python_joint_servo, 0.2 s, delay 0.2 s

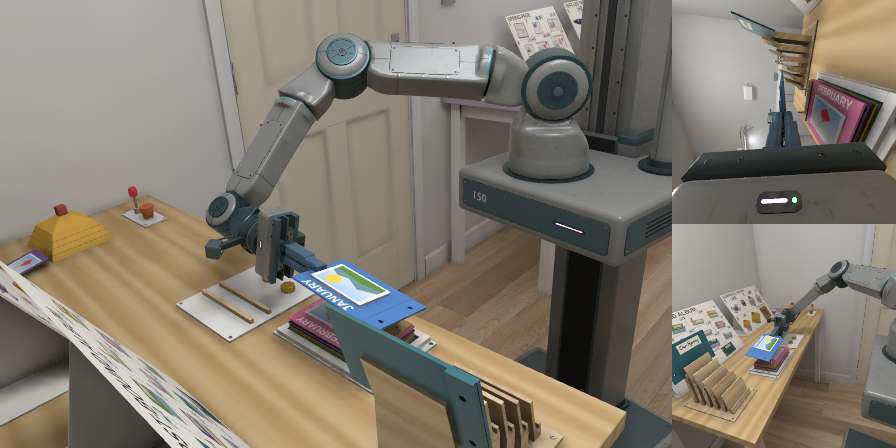R joints -134 -78 -137 76 27 82 131, 585 -3 110, -16 98 -12, 19 -9 -98, 2. Torso joints 542. Base. Camera 939 646 515, -47 -78 -41, -83 55 -9
arm.servo_j([-2.336, -1.353, -2.391, 1.325, 0.471, 1.439, 2.284])
arm.gripper.move(0.002)
torso.move(0.542)
base.move(0.000, 0.000, 0.000)

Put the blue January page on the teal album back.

arm.servo_j([-2.332, -1.393, -2.433, 1.243, 0.439, 1.506, 2.429])
arm.gripper.move(0.000)
